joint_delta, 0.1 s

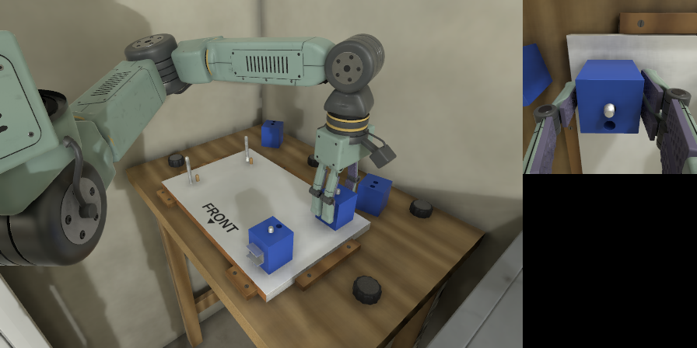R joints -23 98 80 118 78 94 21, 564 -252 58, 0 0 -100, -89 46 0, 60. Torso joints 591. Base. Camera 101 -323 410, 76 36 -54, 42 -91 -2

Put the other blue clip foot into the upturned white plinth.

R500501499500499501500508 B500500500
